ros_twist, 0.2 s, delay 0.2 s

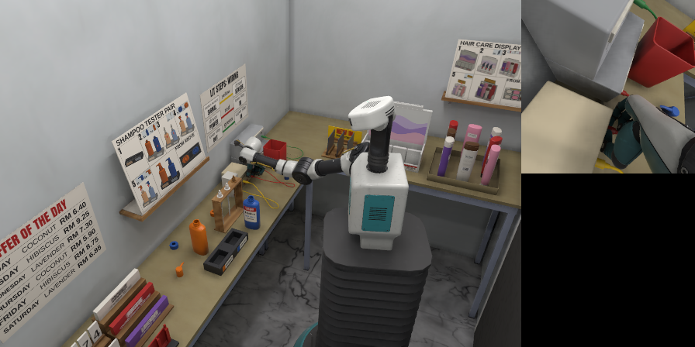R 541 -549 26, 29 28 -91, -38 -84 -38, 0, tips 17 35 105, 19 55 107, 7 45 63, -10 43 56, -22 42 51. Base. Camera 174 1184 1264, 15 -81 -57, -99 -15 -4

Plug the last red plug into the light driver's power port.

twist: {linear: {x: 0.005, y: 0.002, z: 0.010}, angular: {x: 0.00, y: 0.00, z: 0.00}}
gripper: {position: 0.000}
thumb: {thumb_x: 0.000, thumb_y: 0.000, thumb_z: 0.000}
index: {index_x: 0.000, index_y: 0.000, index_z: 0.000}
middle: {middle_x: 0.000, middle_y: 0.000, middle_z: 0.000}
ring: {ring_x: 0.000, ring_y: 0.000, ring_z: 0.000}
little: {little_x: 0.000, little_y: 0.000, little_z: 0.000}
cmd_vel: {linear: {x: 0.000, y: 0.000}, angular: {z: 0.00}}
